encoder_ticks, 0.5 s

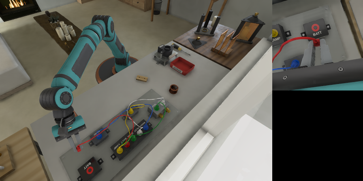R joints 56 29 66 18 57 128, 653 -791 950, 48 -26 -84, -23 -96 17, 13. Camera 952 -745 1533, -43 45 -78, 74 67 -1
2691,2375,2796,2250,2694,3509,13

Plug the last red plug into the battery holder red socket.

2698,2439,2758,2358,2712,3510,0
